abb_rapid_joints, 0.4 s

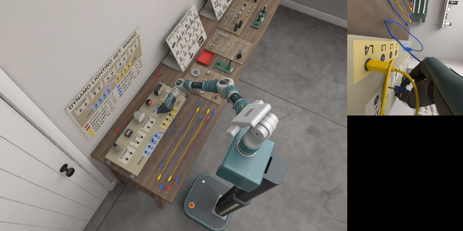R joints 49 44 -75 50 -28 64 4, 599 -213 42, 66 48 -58, -54 84 8, 1, tips 14 35 125, 16 57 126, 6 45 63, -10 43 56, -22 42 51. Torso joints 879. Base. Camera 161 444 1482, 21 -41 -89, -87 -49 2
MoveAbsJ [48.6,44.5,-74.7,49.6,-27.8,63.6,4.2], vmax, fine, tool0;
g_MoveTo 0.7;
Set_thumb [14.4,35.4,124.8];
Set_index [15.8,56.7,125.9];
Set_middle [6.2,45.4,62.6];
Set_ring [-10.0,43.2,55.7];
Set_little [-21.9,41.5,50.6];
Set_torso [879.0];
Set_base [0.0,0.0,0.0];

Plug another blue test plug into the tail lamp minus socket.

MoveAbsJ [48.3,43.5,-74.6,47.9,-27.7,64.1,3.4], vmax, fine, tool0;
g_MoveTo 0.0;
Set_thumb [16.2,51.8,119.5];
Set_index [18.4,40.2,119.7];
Set_middle [6.1,45.4,62.5];
Set_ring [-10.2,43.5,55.5];
Set_little [-21.5,41.5,50.5];
